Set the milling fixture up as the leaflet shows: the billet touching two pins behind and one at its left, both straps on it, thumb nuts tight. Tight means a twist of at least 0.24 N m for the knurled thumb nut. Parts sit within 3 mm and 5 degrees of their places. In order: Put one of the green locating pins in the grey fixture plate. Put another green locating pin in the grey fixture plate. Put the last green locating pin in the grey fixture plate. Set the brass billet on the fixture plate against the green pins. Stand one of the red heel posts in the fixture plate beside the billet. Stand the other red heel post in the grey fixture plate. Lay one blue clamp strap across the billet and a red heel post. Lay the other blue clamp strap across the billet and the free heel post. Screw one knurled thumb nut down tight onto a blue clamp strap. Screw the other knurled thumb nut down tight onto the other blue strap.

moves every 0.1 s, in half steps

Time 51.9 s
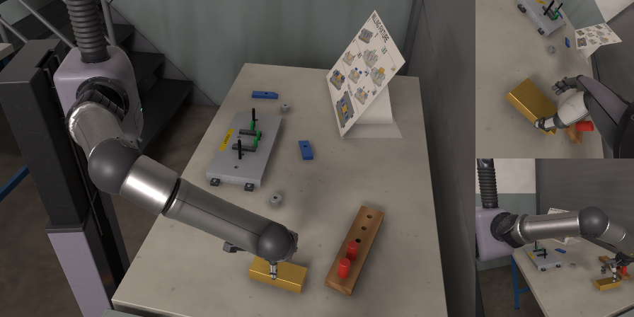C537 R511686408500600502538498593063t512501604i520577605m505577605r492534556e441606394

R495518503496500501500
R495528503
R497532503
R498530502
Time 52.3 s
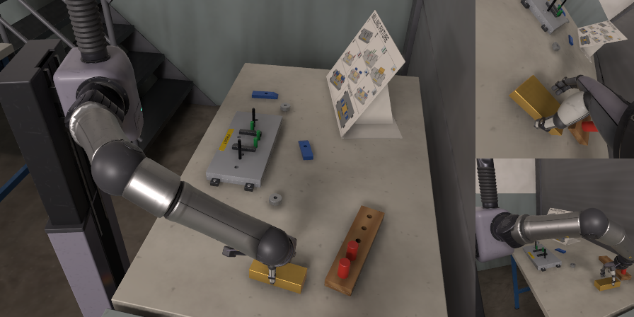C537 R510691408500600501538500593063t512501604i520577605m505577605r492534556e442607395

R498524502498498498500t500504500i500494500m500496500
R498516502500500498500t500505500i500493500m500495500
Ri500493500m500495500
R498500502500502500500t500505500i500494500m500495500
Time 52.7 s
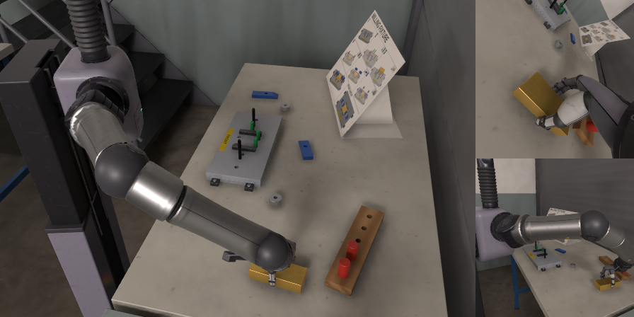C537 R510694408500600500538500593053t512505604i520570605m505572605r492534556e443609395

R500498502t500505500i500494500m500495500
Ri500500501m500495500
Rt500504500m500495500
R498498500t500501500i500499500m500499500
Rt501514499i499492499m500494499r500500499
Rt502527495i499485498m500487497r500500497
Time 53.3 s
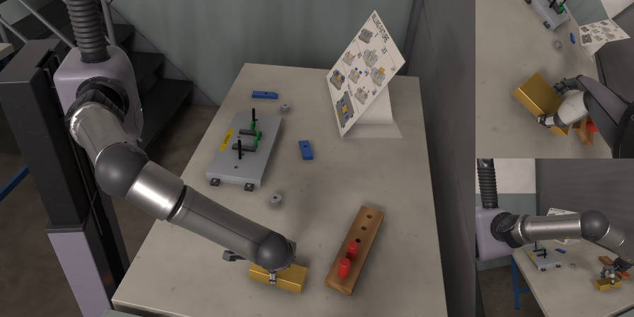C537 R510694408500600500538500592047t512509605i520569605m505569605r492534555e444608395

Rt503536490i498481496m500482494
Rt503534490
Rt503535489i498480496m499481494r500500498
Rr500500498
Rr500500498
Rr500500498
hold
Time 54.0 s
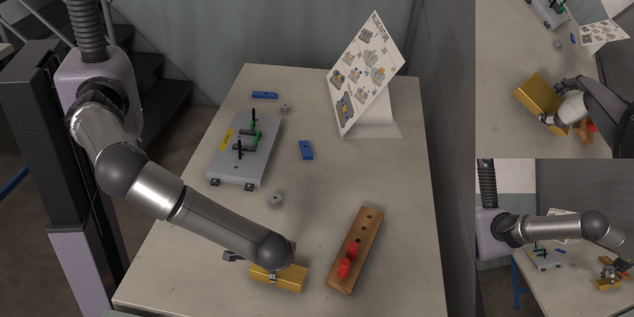C537 R510694408500600500538500593044t512511604i520567605m505567605r492534550e443608395

Rr500500498
Re492512494
Re485522489
Rr500501499e480530486
Re478530486
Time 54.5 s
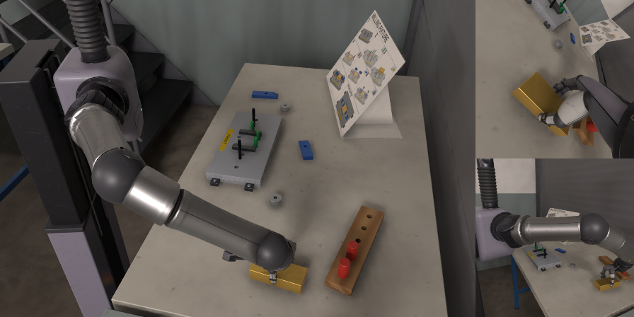C537 R510694408500600500538500593044t512511604i520567605m505567605r492534548e442611393

Re481530488
R500494502e481526490
R498488502r500501499
R498476502
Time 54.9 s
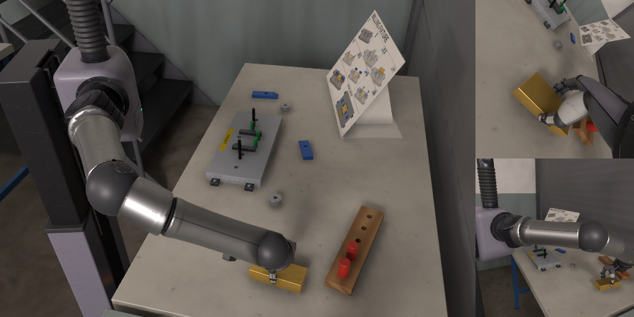C537 R510694408500600500538500593044t512511604i520567605m505567605r492535548e439616391

R498464502
R500448508500502498500
R497432521500506498500
R493416543500512498500
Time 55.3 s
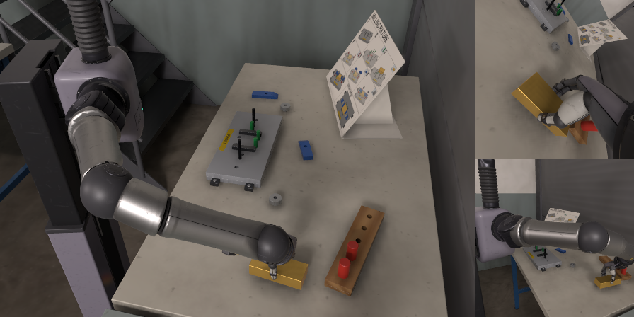C537 R510688409500600500539500592044t513511604i520567605m505567605r492536547e436615390

R490412566500522500500
R487416589500530500500
R485428606500534500500
R485436616500538498500
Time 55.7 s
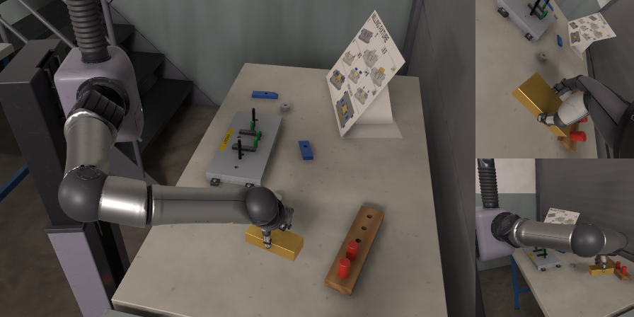C537 R508677421499600499553501585044t513511605i520567605m505567605r492536547e428615388

R484444620502540498500t502536489
R483452623502542498500
R483458625502542500500e520470508
R483464625502542500500e539444518
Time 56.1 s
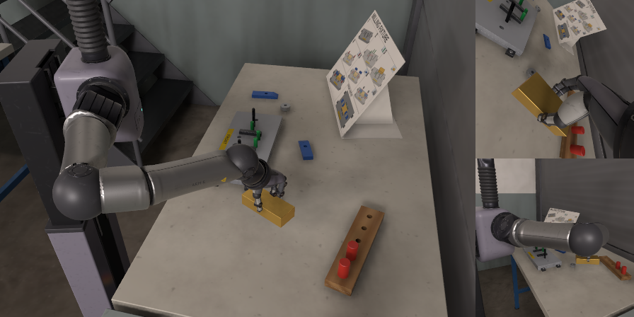C537 R506670442500600499571501570044t512511605i520567605m505567605r492536547e427613388

R484468627502542500500e556424530
R482472627502542500500e572412547
R482476627502542500500e584412561
R482480627502544500500e595424575
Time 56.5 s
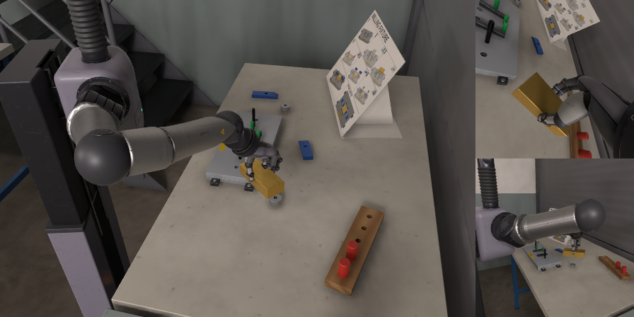C537 R504667460500600499584501554044t512511605i520567605m505567605r492536547e439599395

R482482627502544498500
R482486627502544498500
R482486627502544498500
R482488629502544500500
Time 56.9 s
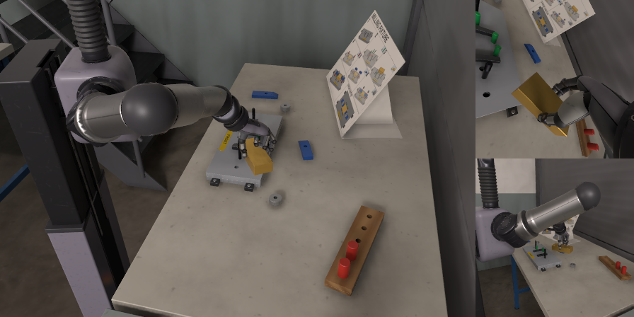C537 R500666484499600499596501528044t512511605i520567605m505567605r492536547e457588413

R482488629503542497500
R482488627503542497500e569486648
R480488628502542498500
R479488626502542500500
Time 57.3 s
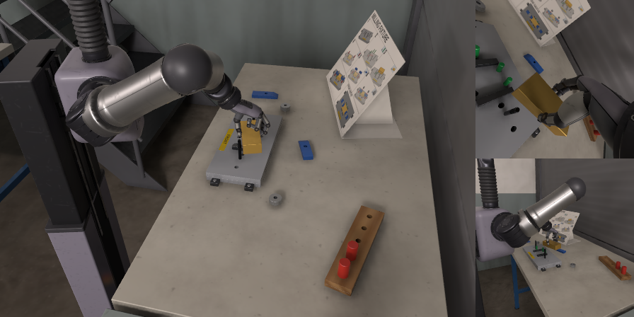C537 R498666505500600499600500502044t512511605i520567605m505567605r492536547e470584439

R480488628502542500500
R481490615502538500500e517516636
R483490588500528500500
R488494556500518500500
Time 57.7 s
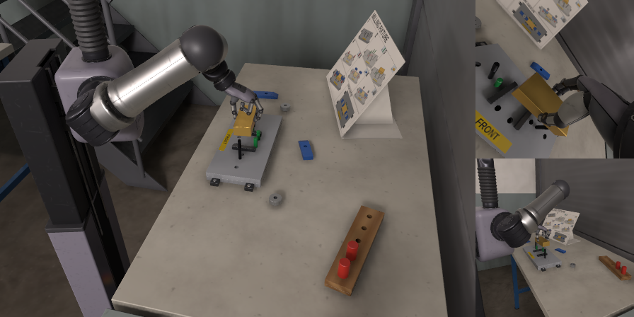C537 R495666524500600500598500482044t512511605i520567605m505567605r492536547e473586463

R492498528502510500500
R495512515502506500500
R496530509500504500500
R495546507
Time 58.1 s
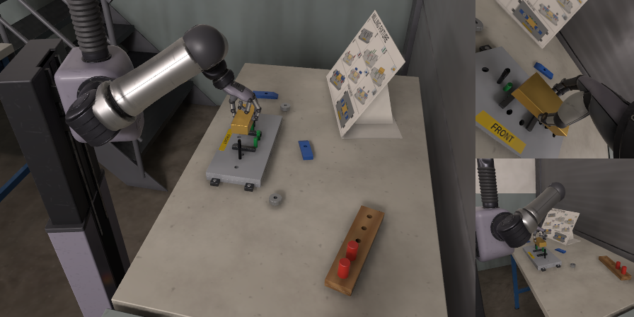C537 R494669529500600500597500475044t512511605i520567605m505567605r492536547e474588469

R497550505500502500500
R496544501e512534518
R496534501e514538509
R496522499e513532501
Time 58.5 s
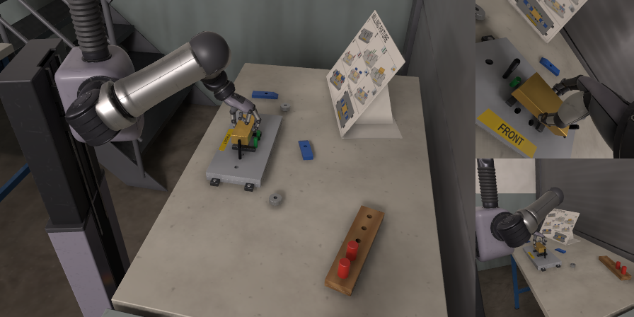C537 R494679530499600500597501474044t512511605i520567605m505567605r492536547e476594472

Re507518503
hold
hold
hold
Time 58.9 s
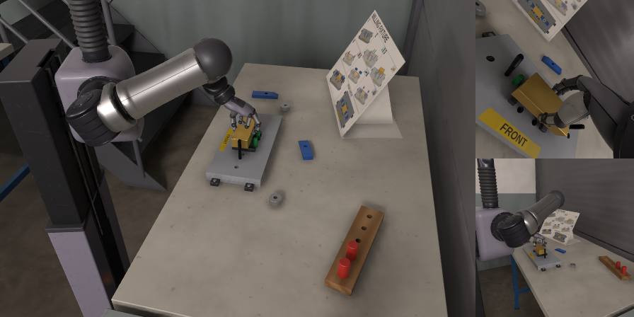C537 R494681530500600500597500474044t512511605i520567605m505567605r492536547e477597472

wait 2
R497488497
R495488497
R495488497
hold
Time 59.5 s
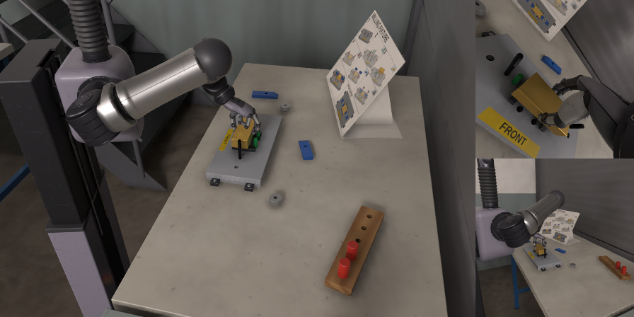C537 R494681530499600500597501474044t512511605i520567605m505567605r492536547e477596472

hold
R502496502
R507500505500502498500
R510502506
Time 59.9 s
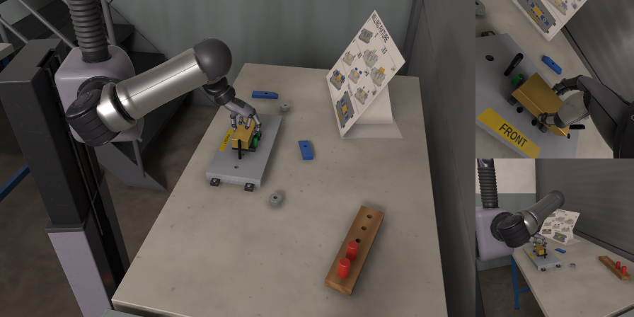C537 R495682530500600500596500474044t512511605i520567605m505567605r492536547e477597472

R510498506
hold
R502492502
R498494500
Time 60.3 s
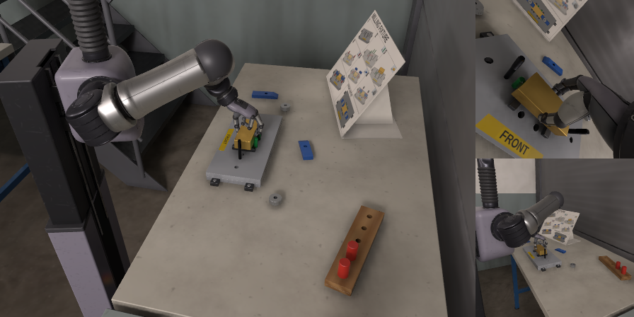C537 R496683531500600500596500473044t512511605i520567605m505567605r492536547e477598473

R498498500
R498500500
R498502500
hold
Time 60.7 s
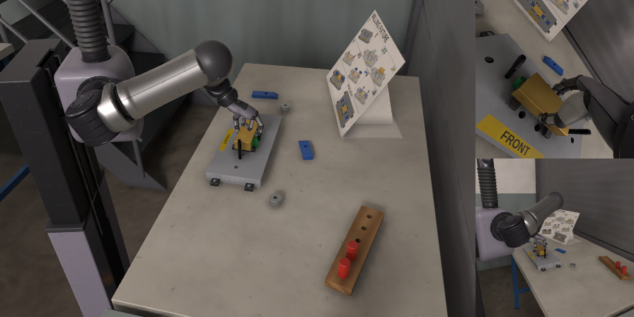C537 R496684531500600500596500473044t512511604i520567605m505567605r492536547e477598474

hold
hold
R498510500t500519497i500490499m500490498
Rt501500500i500499500m500499500
Rt500499500i500502500m500501500
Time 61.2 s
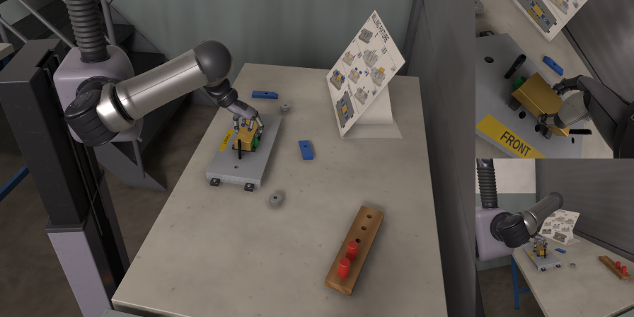C537 R496684531501600500596499473046t512509604i520568605m505568605r492536547e477599474

R498504500t500498500i500503500m500503500
R498484500t500497500i500504500m500504500
R498462498t500492499i500507500m500508500r500499502
R499450494500500502500t501491500i500508500m500509500r500499504
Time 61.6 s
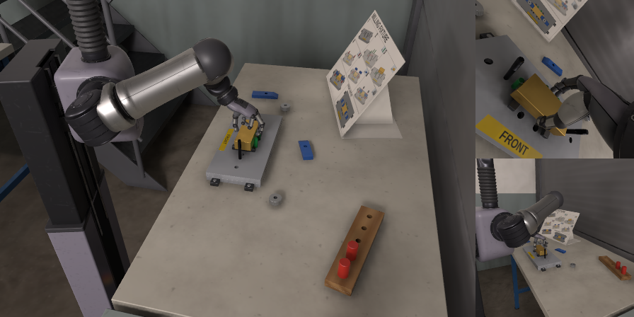C537 R496681531500600500596500473058t512504604i520574605m505574605r492535548e477597474

R503452487t501495500i500505500m500505500r500499504
R513460460m501501500r500499505e499476451
R525468431t500501500r500499504e500476426
R537474399t500501500r500499504e498476402
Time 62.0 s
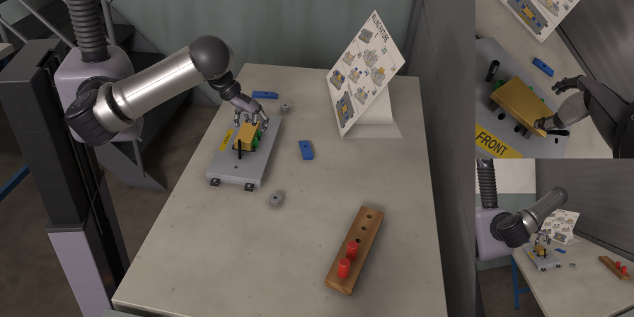C537 R499675523499600500596501473064t512500604i520577605m505577605r492534554e476593466

R543478382t500501500r500500502e491476389
R544482371e483480381
R546486370t500505500i500496500m500496500e477486380
R548490368t500513500i500489500m500488500e469492382
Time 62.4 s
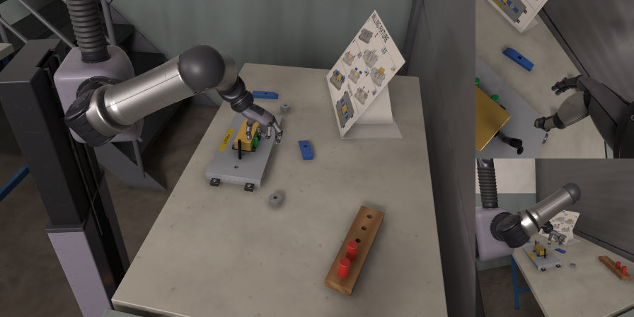C537 R508672502499600500596501473059t513503604i520575605m506575605r492534555e474589446

R548492368i500489500m500488500e464500385
R548494368t500511500i500489500m500489500e457504391
R546494369t501508499i500497499m500496499e452510398
R548494368t500501500i500497500m500497500e450512405
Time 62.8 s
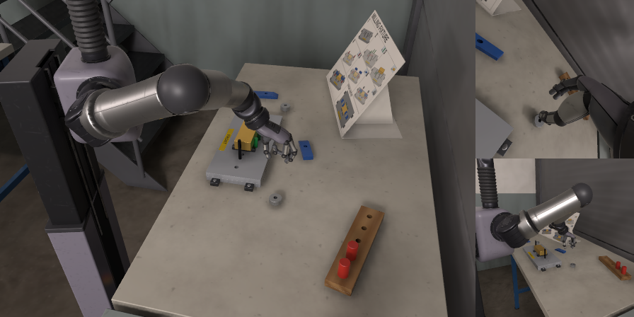C537 R515671482499600501596501473035t513515604i520564605m506563605r492534555e468589427

R548496370t500504500i500496500m500497500e449518411
R548498370498500498500t501514497i499490499m499491498r500500498
R546502370t500504500i500498500m500498500r499500500
R548500368t500497500i500502500m500502500r500500501
